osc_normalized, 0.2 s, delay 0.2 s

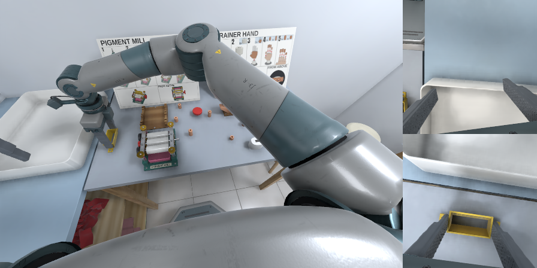R 509 306 25, 0 18 -98, 100 -1 0, 79. L 373 526 146, 0 -1 -100, -20 98 -1, 128. Camera 125 -9 499, 56 -11 -82, -19 -98 0

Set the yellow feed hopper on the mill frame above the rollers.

[-0.045, -0.132, 0.172, -0.001, -0.002, 0.376, -0.08, 0.000, 0.000, 0.000, 0.000, 0.000, 0.000, -0.99]
